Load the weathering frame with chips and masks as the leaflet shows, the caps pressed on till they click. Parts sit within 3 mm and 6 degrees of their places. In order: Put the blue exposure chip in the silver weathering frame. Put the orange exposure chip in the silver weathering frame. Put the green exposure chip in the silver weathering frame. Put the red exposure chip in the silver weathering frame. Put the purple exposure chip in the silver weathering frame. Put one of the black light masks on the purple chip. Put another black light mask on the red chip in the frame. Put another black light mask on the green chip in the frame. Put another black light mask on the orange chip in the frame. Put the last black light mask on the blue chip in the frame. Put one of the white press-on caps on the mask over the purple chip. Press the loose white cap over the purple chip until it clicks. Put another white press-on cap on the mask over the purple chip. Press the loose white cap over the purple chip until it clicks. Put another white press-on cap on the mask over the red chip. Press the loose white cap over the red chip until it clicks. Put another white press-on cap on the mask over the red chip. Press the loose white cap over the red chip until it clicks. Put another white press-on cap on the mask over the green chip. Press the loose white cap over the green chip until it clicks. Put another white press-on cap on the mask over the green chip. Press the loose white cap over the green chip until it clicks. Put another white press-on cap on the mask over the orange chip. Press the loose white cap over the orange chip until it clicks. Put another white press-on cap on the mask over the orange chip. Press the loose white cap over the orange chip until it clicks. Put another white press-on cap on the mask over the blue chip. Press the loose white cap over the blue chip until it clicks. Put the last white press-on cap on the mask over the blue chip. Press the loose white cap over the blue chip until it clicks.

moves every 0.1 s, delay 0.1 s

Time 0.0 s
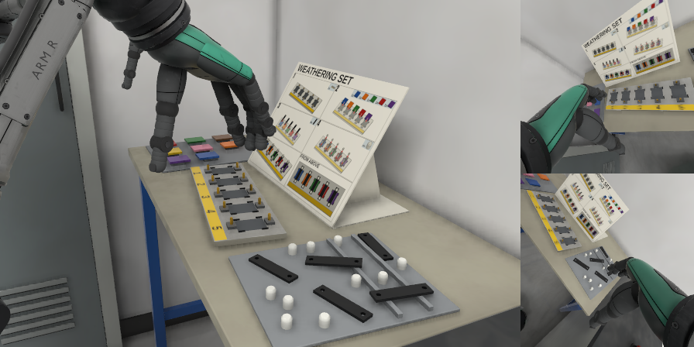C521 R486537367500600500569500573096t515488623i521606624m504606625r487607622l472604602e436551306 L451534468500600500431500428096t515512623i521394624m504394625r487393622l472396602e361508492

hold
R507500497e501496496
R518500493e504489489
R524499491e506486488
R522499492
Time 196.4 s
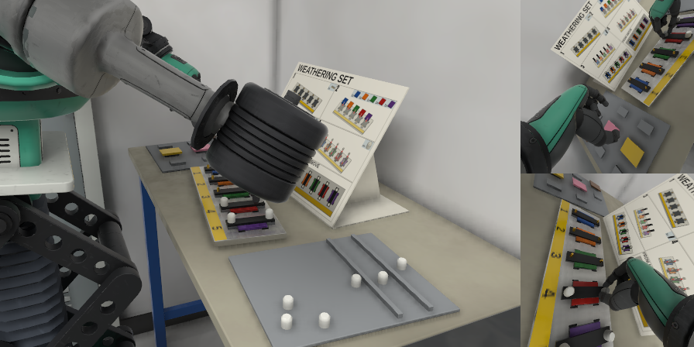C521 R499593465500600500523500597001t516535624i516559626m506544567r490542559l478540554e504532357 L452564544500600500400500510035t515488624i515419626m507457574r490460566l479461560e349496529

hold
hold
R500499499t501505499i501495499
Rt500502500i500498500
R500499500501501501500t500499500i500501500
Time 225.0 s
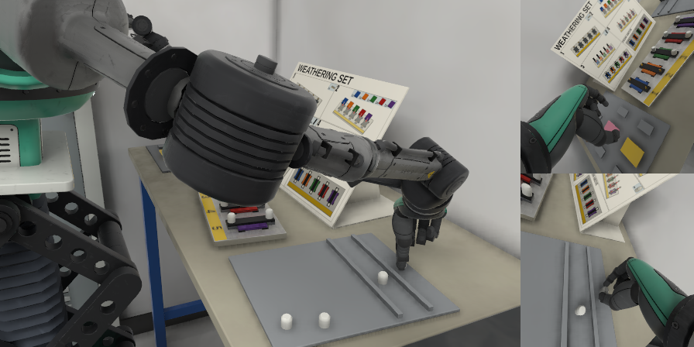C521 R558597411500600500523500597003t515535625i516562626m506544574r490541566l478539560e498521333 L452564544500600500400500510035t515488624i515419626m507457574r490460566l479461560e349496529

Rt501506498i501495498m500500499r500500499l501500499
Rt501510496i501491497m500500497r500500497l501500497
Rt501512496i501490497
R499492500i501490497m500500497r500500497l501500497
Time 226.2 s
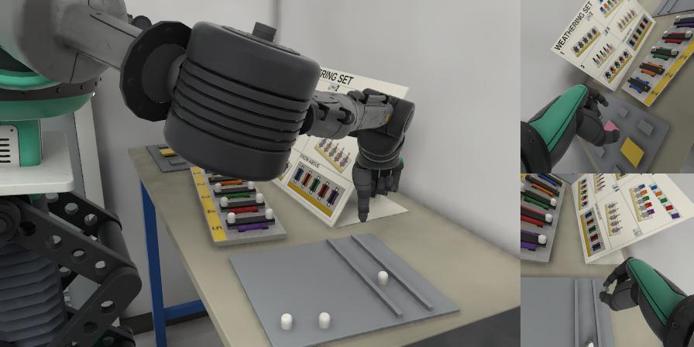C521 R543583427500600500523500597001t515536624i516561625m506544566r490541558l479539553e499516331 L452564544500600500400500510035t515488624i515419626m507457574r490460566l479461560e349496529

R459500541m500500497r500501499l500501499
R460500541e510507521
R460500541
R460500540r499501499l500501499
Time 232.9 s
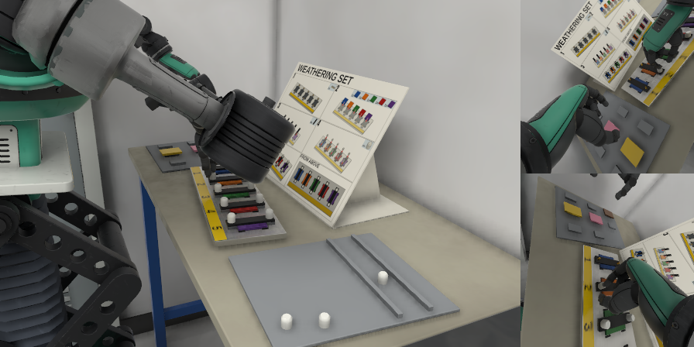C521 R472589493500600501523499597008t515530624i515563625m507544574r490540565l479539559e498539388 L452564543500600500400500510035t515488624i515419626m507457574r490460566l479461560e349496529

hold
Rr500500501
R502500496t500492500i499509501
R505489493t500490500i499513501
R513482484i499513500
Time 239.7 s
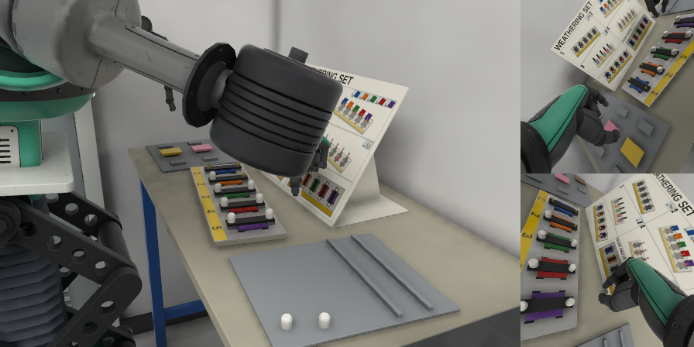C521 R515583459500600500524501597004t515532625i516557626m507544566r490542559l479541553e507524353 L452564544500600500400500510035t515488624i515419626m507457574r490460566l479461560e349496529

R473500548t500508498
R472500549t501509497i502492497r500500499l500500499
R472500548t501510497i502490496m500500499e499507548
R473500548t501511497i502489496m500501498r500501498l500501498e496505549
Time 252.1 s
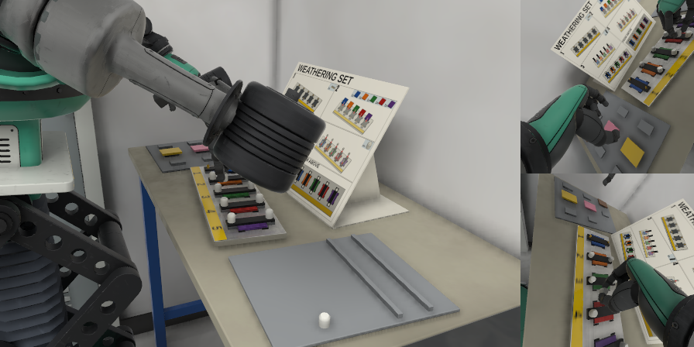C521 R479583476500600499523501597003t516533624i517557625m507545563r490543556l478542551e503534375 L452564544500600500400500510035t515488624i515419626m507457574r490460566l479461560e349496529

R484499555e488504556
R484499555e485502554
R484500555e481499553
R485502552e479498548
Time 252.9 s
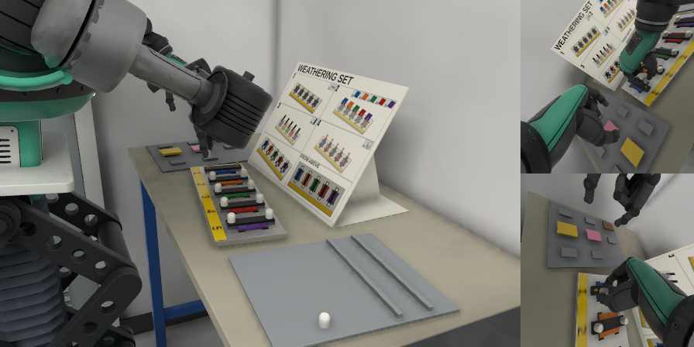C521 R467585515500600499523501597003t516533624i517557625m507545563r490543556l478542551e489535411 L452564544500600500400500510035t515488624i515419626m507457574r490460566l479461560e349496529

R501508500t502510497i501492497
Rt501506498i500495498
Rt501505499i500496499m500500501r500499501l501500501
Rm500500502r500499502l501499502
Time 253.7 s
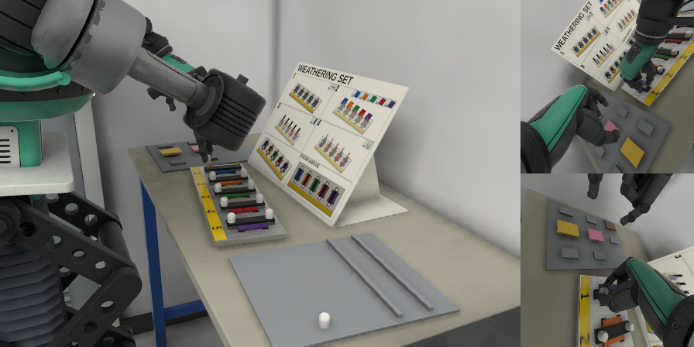C521 R467588516500600500523500597004t516532624i516558626m507545566r490542559l479541553e489536411 L452564544500600500400500510035t515488624i515419626m507457574r490460566l479461560e349496529

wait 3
R500501499
R500503498
R500504498
R500504499
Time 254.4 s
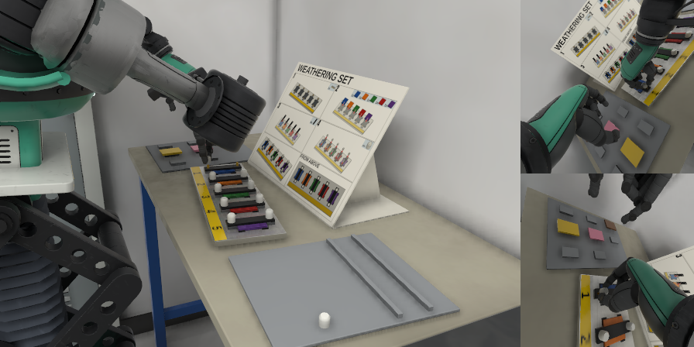C521 R467589515500600500523500597004t516532624i516558626m507545566r490542559l479541553e489536410 L452564544500600500400500510035t515488624i515419626m507457574r490460566l479461560e349496529

R500504500
R500503500
R500503500
R500503500
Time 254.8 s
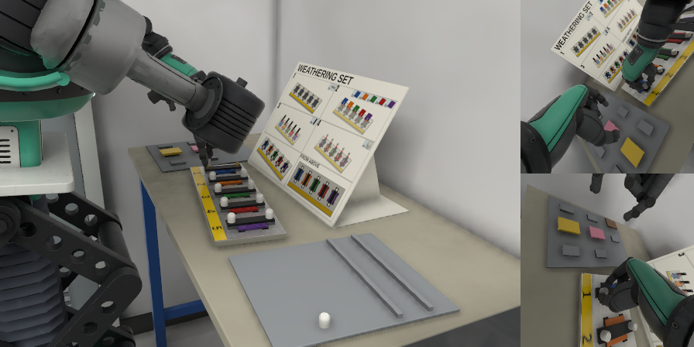C521 R467591515500600500523500597004t516532624i516558626m507545566r490542559l479541553e488537410 L452564544500600500400500510035t515488624i515419626m507457574r490460566l479461560e349496529

R500504500
R500504500
hold
hold
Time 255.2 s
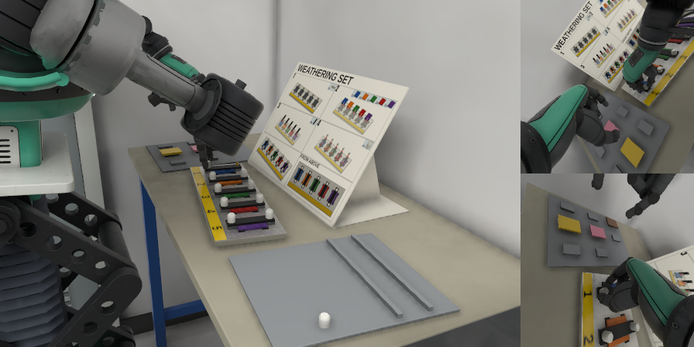C521 R467592515500600500523500597004t516532624i516558626m507545566r490542559l479541553e488537410 L452564544500600500400500510035t515488624i515419626m507457574r490460566l479461560e349496529

R500499500
hold
R500500500
hold
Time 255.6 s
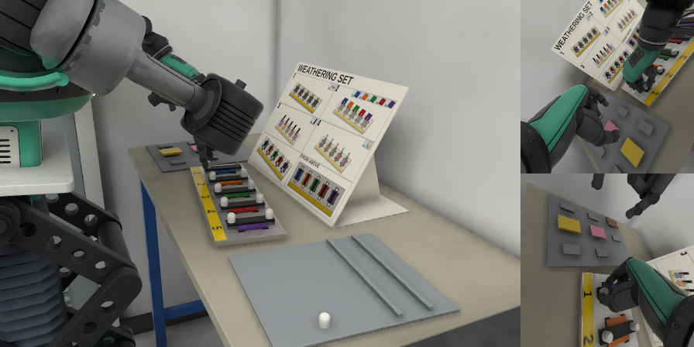C521 R467592515500600500523500597004t516532624i516558626m507545566r490542559l479541553e488537410 L452564544500600500400500510035t515488624i515419626m507457574r490460566l479461560e349496529

hold
hold
Rt499503499i500497499
Rt500501500i500499500
R500499499t500499500i500501500
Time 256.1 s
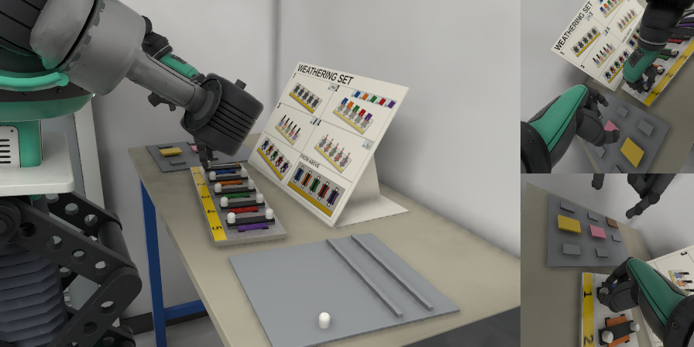C521 R467592515500600500523500597004t516532624i516558626m507545566r490542559l479541553e488537410 L452564544500600500400500510035t515488624i515419626m507457574r490460566l479461560e349496529

Rt500498500i500502500
Rt500498500i500502500
R500498500500500501500t500497500i499503500
R500492500t500498500i499504500m500500501r500500501l500500501
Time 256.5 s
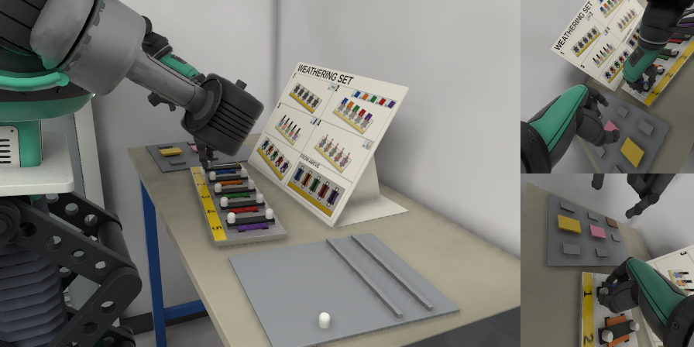C521 R467592515500600500523500597007t516530624i516560626m507545566r490542559l479541553e488537410 L452564544500600500400500510035t515488624i515419626m507457574r490460566l479461560e349496529

R500487498t499500500m500499503r500500502l500499502
R499488492m500499504
R499493487m500499505r500500502l500500502
R499498489r500500502l500500502
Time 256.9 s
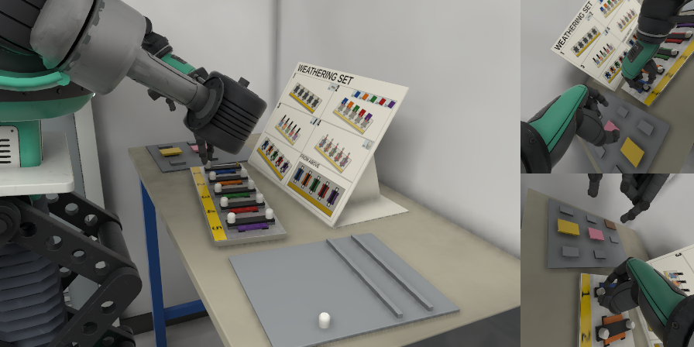C521 R467588514500600500523500597010t515529624i515564626m507544569r490542561l479540555e490537409 L452564544500600500400500510035t515488624i515419626m507457574r490460566l479461560e349496529

R500502493
R499506497m500500502r499500502l500500502
R499509498
Rl500500502
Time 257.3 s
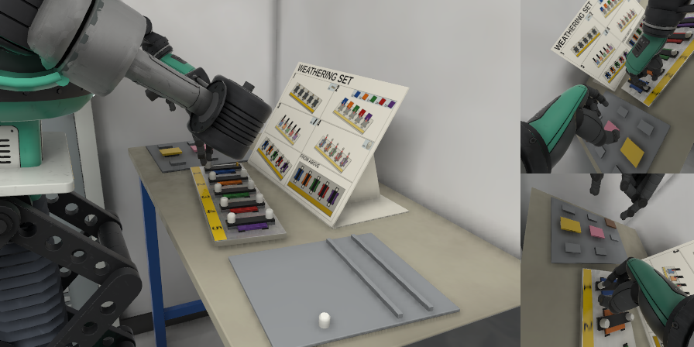C521 R467588511500600500523500597009t515529625i515564626m507543573r490542563l478540557e491538406 L452564543500600500400500510035t515488624i515419626m507457574r490460566l479461560e349496529

Ri500500499r500499501
hold
Rl501499501
Ri500499500r500499501
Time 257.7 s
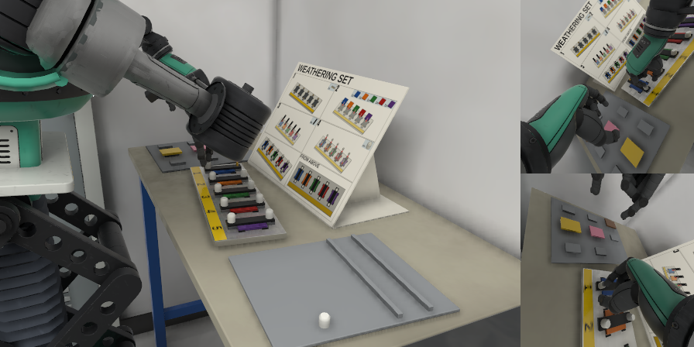C521 R467589511500600501523499597009t515529625i515564625m507543574r490541565l478540559e491538406 L452564543500600500400500510035t515488624i515419626m507457574r490460566l479461560e349496529

R501499496t500494500i500507500
R502488491t500491500i500511500
R508481481i500510500
R514483465i500504501e521494469
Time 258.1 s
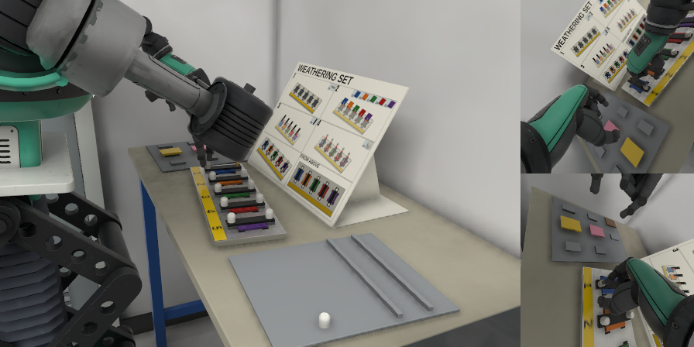C521 R467587509500600500523500597017t515525625i515570625m507543574r490540566l479539560e492538405 L452564544500600500400500510035t515488624i515419626m507457574r490460566l479461560e349496529

R520492452i500499501e523496455
R521497447e520497449
R521499447i500498500e515497447
R521500447499500500500e512495445
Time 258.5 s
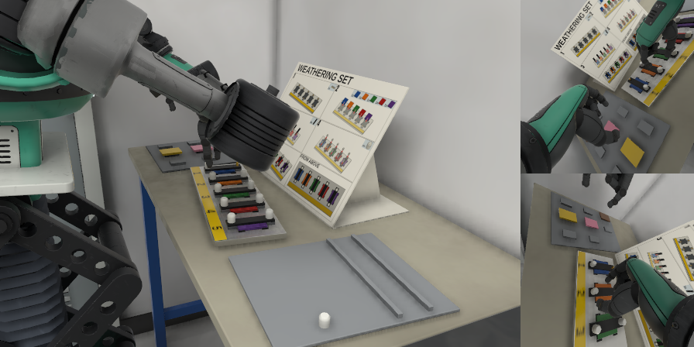C521 R475583490500600501523500597023t515521624i515573626m507543574r490540566l479539560e502536383 L452564543500600500400500510035t515488624i515419626m507457574r490460566l479461560e349496529

R521500447e509493444
R521501447e505490443
R521501447e501487443
R521500447e497483443
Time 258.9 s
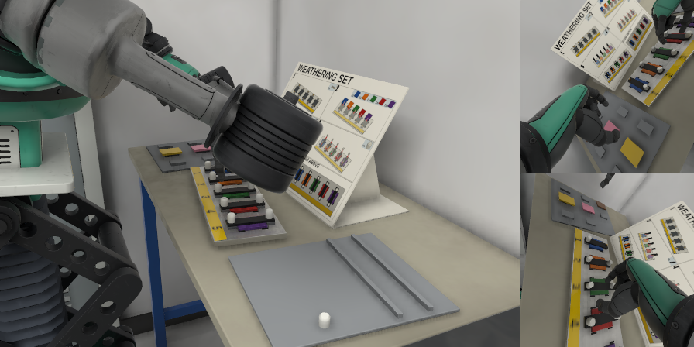C521 R483583471500600500523500597023t515521624i515573626m507543574r490540566l479539560e504534366 L452564544500600500400500510035t515488624i515419626m507457574r490460566l479461560e349497529

R521500447e493481443
R521500447e488478444
R521500447e484476446
R521500447e481473449
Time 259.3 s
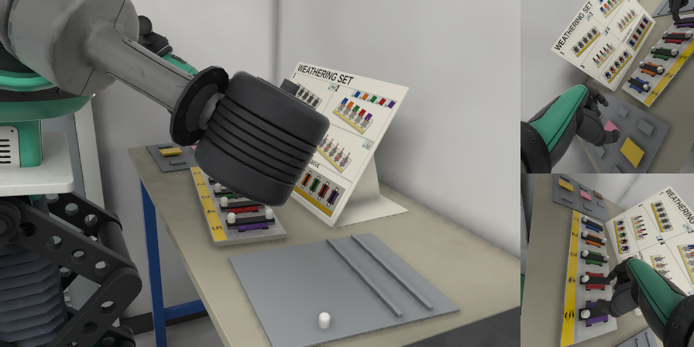C521 R493583447500600500523500597023t515520624i515573626m507543574r490540566l479539560e500524337 L452564544500600500400500510035t515488624i515419626m507457574r490460566l479461560e349496529

R521500447
R521500448
R521500448
R521500447
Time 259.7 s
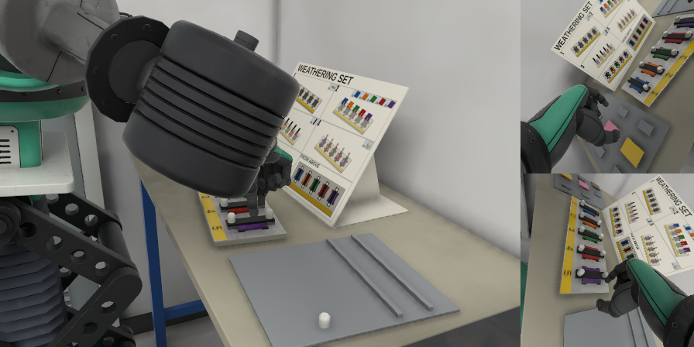C521 R501583429500600500523500597023t515520624i515573626m507543574r490540566l479539560e493515322 L452564543500600500400500510035t515488624i515419626m507457574r490460566l479461560e349497529

R521500447
R521500447
R521500447
R521500447
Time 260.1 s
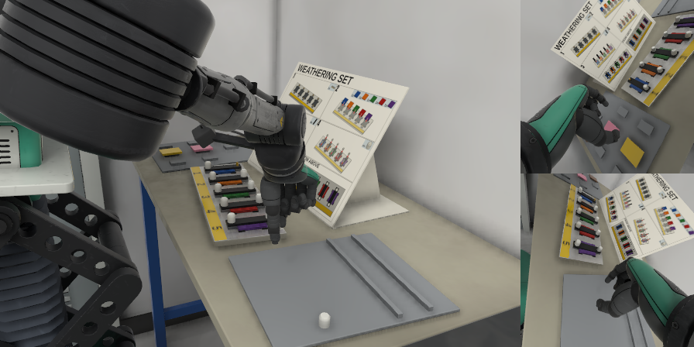C521 R509583408500600500524500597023t515520624i515573626m507543574r490540566l479539560e480504310 L452564543500600500400500510035t515488624i515419626m507457574r490460566l479461560e348497529

R520500448
R520501448
R519506453
R515515463
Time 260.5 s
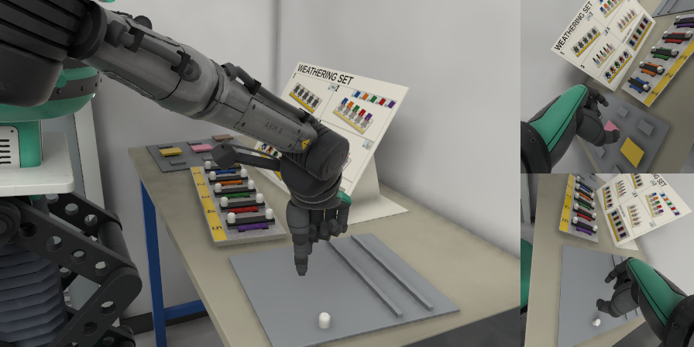C521 R519583384500600500524500597023t515520624i515573626m507543574r490540566l479539560e468495303 L452564544500600500400500510035t515488624i515419626m507457574r490460566l479461560e349497529

R509520477
R504519489
R501513497
R500507500
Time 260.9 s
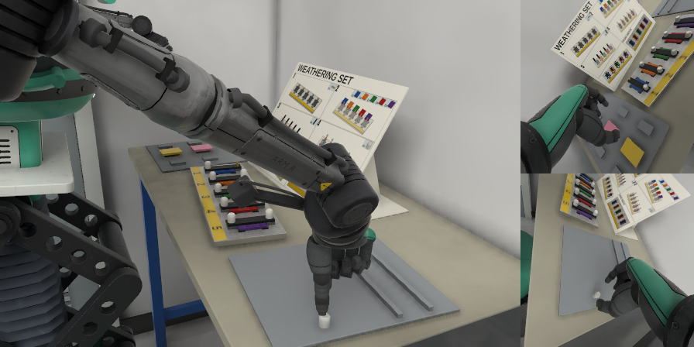C521 R522590376499600500524500597023t515520624i515573626m507543574r490540566l479539560e469496304 L452564543500600500400500510035t515488624i515419626m507457574r490460566l479461560e349497529

R500503500
hold
hold
hold
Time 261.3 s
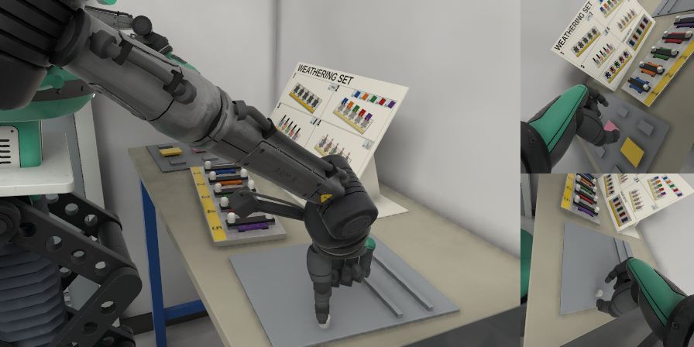C521 R522592376499600500524500597023t515520624i515573626m507543574r490540566l479539560e470496304 L452564544500600500400500510035t515488624i515419626m507457574r490460566l479461560e349497529

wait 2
R500506501500500499500t500505500i500494500
R500512501
R499514501t500505500i500493500
R500511500t500505500i500493500
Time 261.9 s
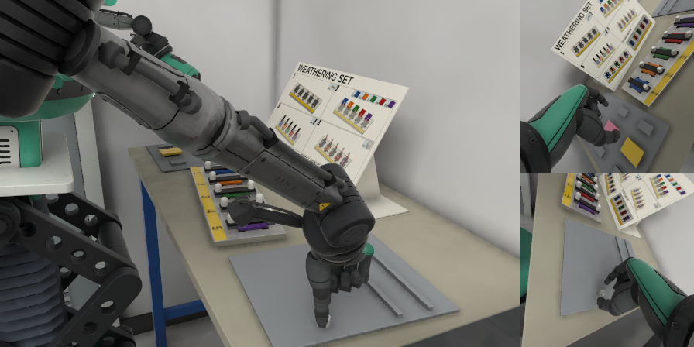C521 R523595376500600500524500597016t515525624i515568626m507543574r490540566l479539560e471497304 L452564544500600500400500510035t515488624i515419626m507457574r490460566l479461560e348497529

Rt500504500i500493500
R500502500t500505500i501493500
Rt500505500i501493500
Rt500505500
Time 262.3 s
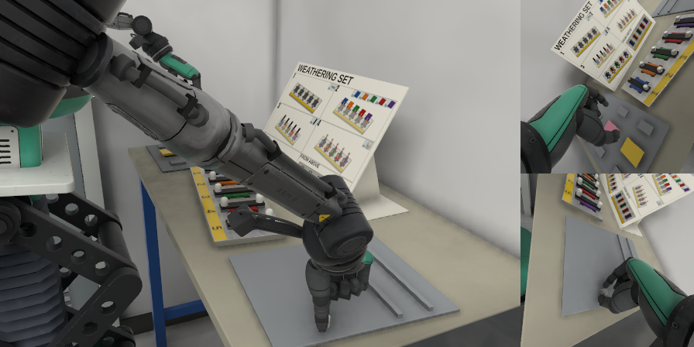C521 R522597376500600500524500597005t515531625i516559626m507543574r490540566l479539560e472499305 L452564544500600500400500510035t515488624i515419626m507457574r490460566l479461560e349497529

Rt500501500i500497499
Rt500505498i501494497l500500499
Rt501509497i502490496m500500497r500500497l500500498
Rt501512496i502489496l501500497
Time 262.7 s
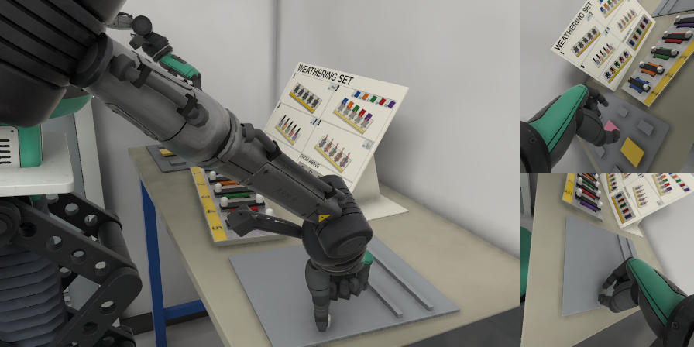C521 R522597376500600500524500597004t515531624i516556625m507543573r490540565l479539559e472499305 L452564544500600500400500510035t515488624i515419626m507457574r490460566l479461560e349497529

Rm500500497r500500497
Rm500500497r500500497l501501497
Rm500500497
R500492500m500500497r500500497l500500498
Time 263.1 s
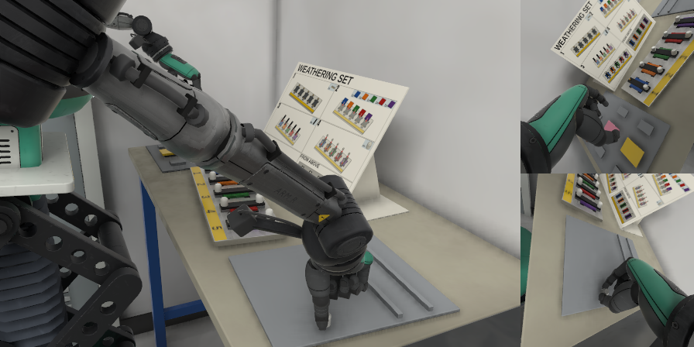C521 R522597376500600500524500597002t515533624i516556625m507543570r490540561l479539556e472499305 L452564544500600500400500510035t515488624i515419626m507457574r490460566l479461560e349497529

R500479500m500500497r500501497l500500498
R498469507
R494465520m500500497r500501497l500501498
R491472535
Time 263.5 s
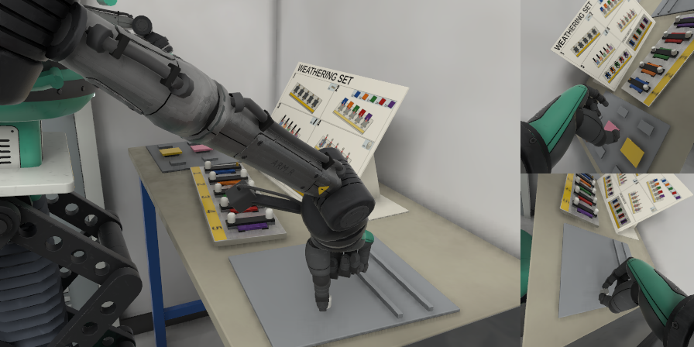C521 R521587379500600500524500597002t515533624i516556625m507544566r490541558l478540553e469495303 L452564543500600500400500510035t515488624i515419626m507457574r490460566l479461560e349497529

R489485546
R487496552m500501498r500501499l500501499
R487499555
R487500554
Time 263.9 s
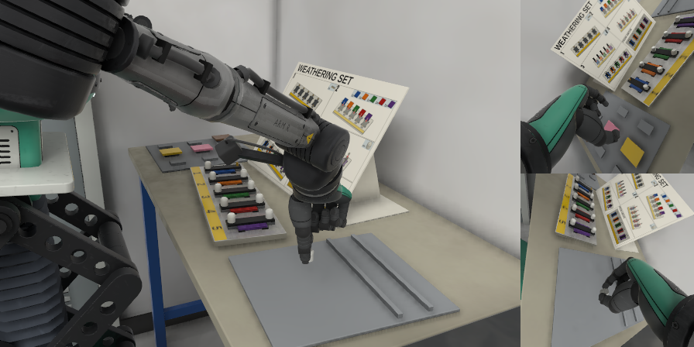C521 R517583396500600499523500597003t515533624i516556625m507544564r490542556l478541552e474499306 L452564544500600500400500510035t515488624i515419626m507457574r490460566l479461560e348497529

R487500554e531523522
R487499554r500501499e532522526
R487499554t502511497e532522530
R486500554
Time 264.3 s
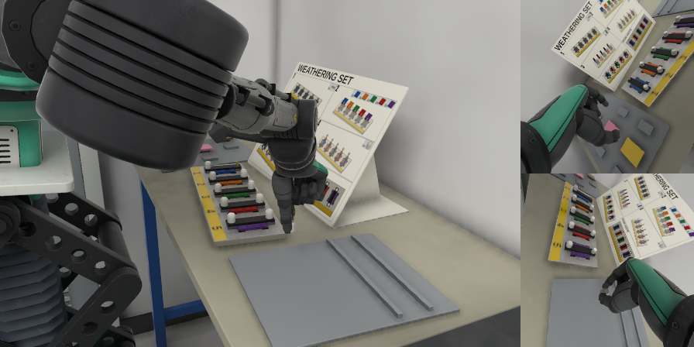C521 R512583418500600499523501597003t515533624i516556625m507545563r490543556l478541551e486508315 L452564543500600500400500510035t515488624i515419626m507457574r490460566l479461560e349496529

R487499554t501509498i501490497l500501500
R487499554t501511497i501489496
R487500553
R486500553
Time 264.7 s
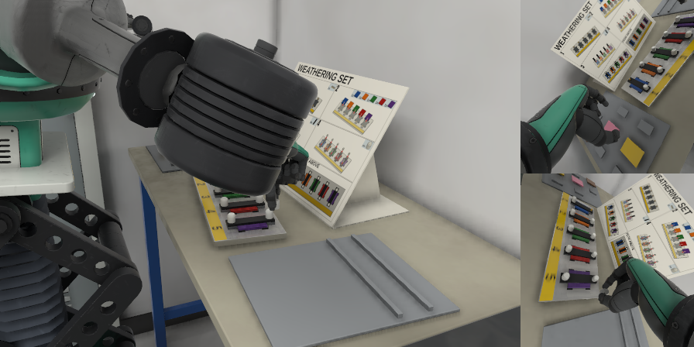C521 R506583440500600499523501597003t516532624i516556625m507545563r490543556l478542551e498518330 L452564543500600500400500510035t515488624i515419626m507457574r490460566l479461560e349496529

R486500553e517518550
R487499554e514515552
R487499554e510513553
R486499553501500500500e506512553
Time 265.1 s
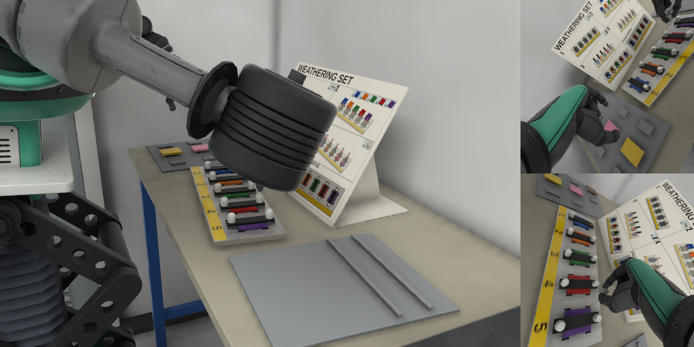C521 R500583464500600499523501597003t516532624i516556625m507545563r490543556l478542551e505528356 L452564544500600500400500510035t515488624i515419626m507457574r490460566l479461560e349496529

R486499553e503510553
R487499553e499508553
R487500553e495506553
R487500553e491504553
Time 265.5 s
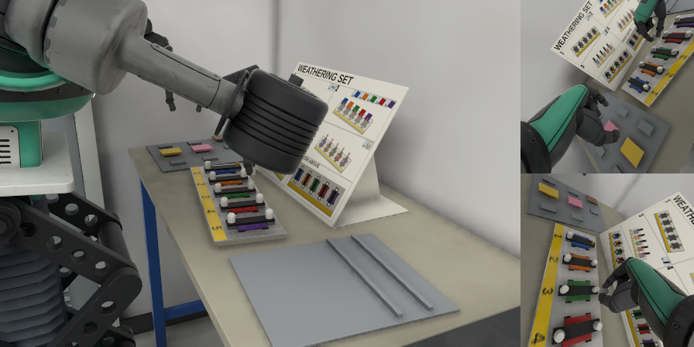C521 R495583483500600499523501597003t516532624i516556625m507545563r490543556l478542551e506530373 L452564544500600500400500510035t515488624i515419626m507457574r490460566l479461560e349496529

R486500553e488502553
R487499553e485499552
R487499553e481497551
R488503549e481493547
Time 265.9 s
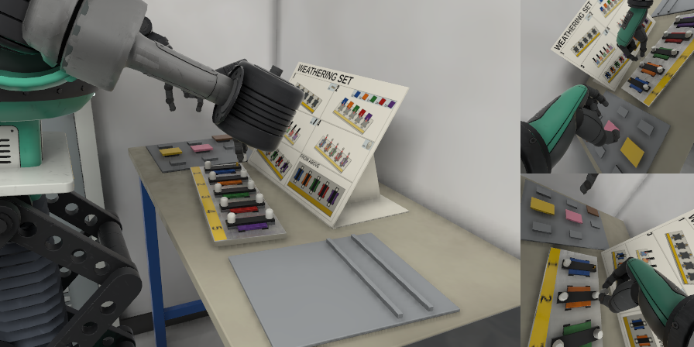C521 R489583505500600499523501597003t516532624i516556625m507545563r490543556l478542551e501531395 L452564544500600500400500510035t515488624i515419626m507457574r490460566l479461560e349496529

R489507542e482489541
R494511529e485492529
R497511515
R500510504
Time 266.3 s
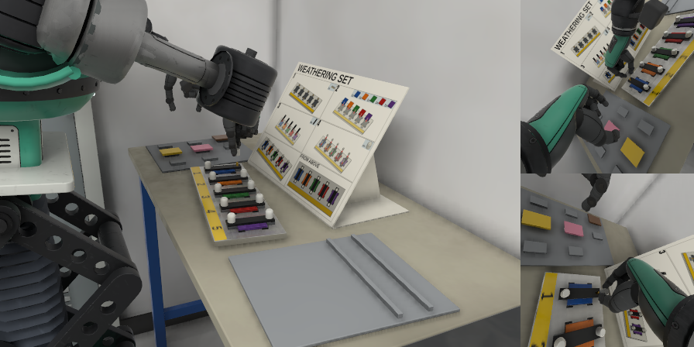C521 R485586520500600499523501597003t516532624i516556625m507545563r490543555l478542551e492528413 L452564544500600500400500510035t515488624i515419626m507457574r490460566l479461560e349496529

R501507500t501510497i502492497
R501504500t501506499i501495499r500500501
Rt500505499i500496499m500500501r500499502l501499501
Ri500495499m500500502l501499502
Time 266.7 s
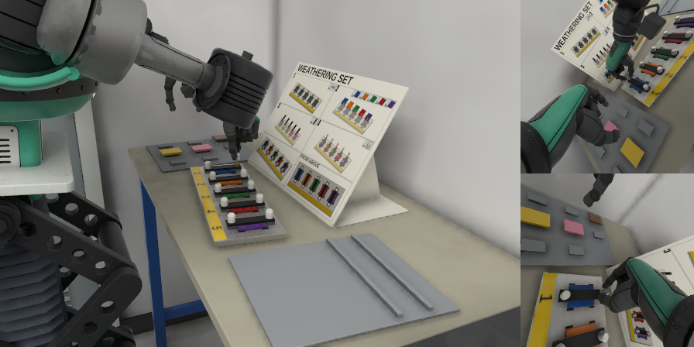C521 R485588521501600500523500597004t516532624i516557626m507545563r490543556l478542551e492529413 L452564543500600500400500510035t515488624i515419626m507457574r490460566l479461560e349496529

Rm500500503r500499502l501499502
hold
hold
R500500499
R500502499
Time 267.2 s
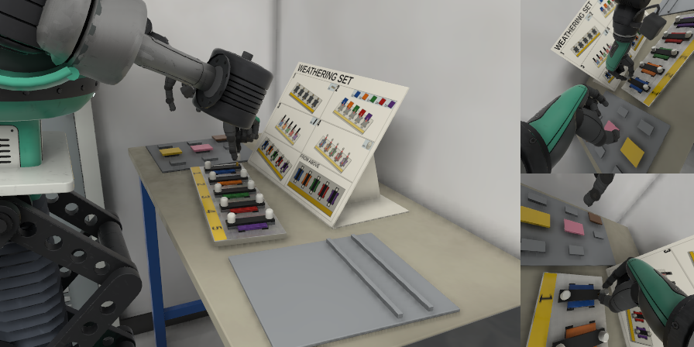C521 R485588521501600500523500597004t515532624i516557626m507545566r490542558l478541553e492529413 L452564544500600500400500510035t515488624i515419626m507457574r490460566l479461560e349496529

R500504499
R500505499
R500504500
R500504500
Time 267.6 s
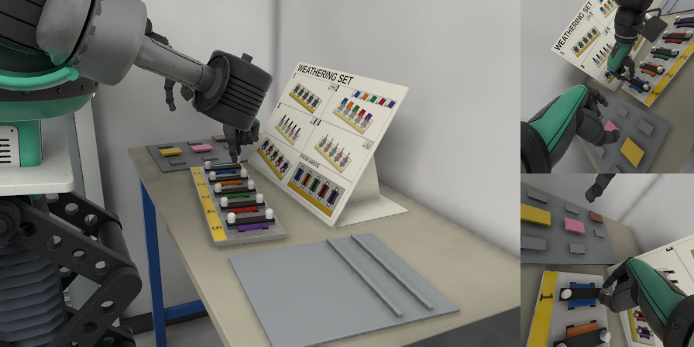C521 R485590520501600500523500597004t515532624i516557626m507545566r490542558l478541553e491529413 L452564544500600500400500510035t515488624i515419626m507457574r490460566l479461560e349496529

R500503500
R500503500
R500503500
R500504500
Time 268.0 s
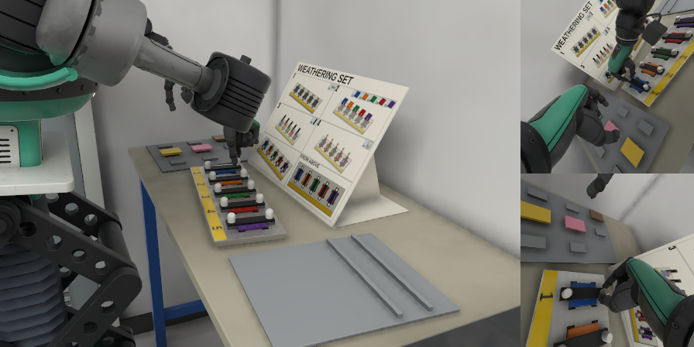C521 R485592520501600500523500597004t515532624i516557626m507545566r490542558l478541553e491530413 L452564544500600500400500510035t515488624i515419626m507457574r490460566l479461560e349496529

R500504500
hold
R500499500t500506498i501494498r500500501
hold
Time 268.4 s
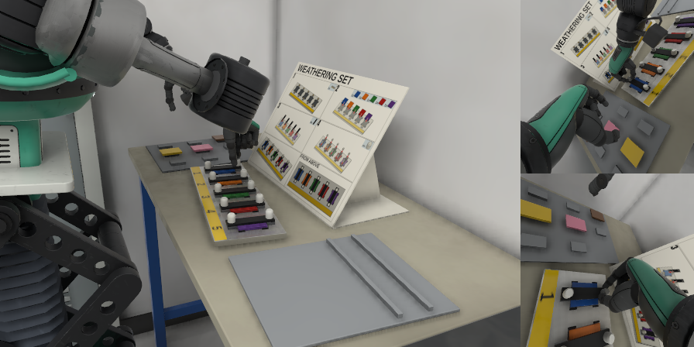C521 R485593520501600500523500597003t515532624i516556626m507545566r490542558l478541553e490530413 L452564544500600500400500510035t515488624i515419626m507457574r490460566l479461560e349496529

Rr499500500
hold
hold
hold
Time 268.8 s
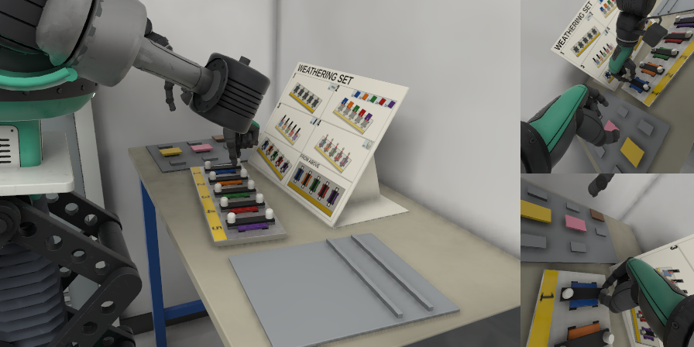C521 R485592520501600500523500597003t515532624i516556626m507545566r490542559l478541553e490530413 L452564544500600500400500510035t515488624i515419626m507457574r490460566l479461560e349496529

R501500499t500503499i500497499
R501499499500500501500t500501500i500499500
Rt500499500i500501500
Rt500498500i500501500
Rt500498500i500502500
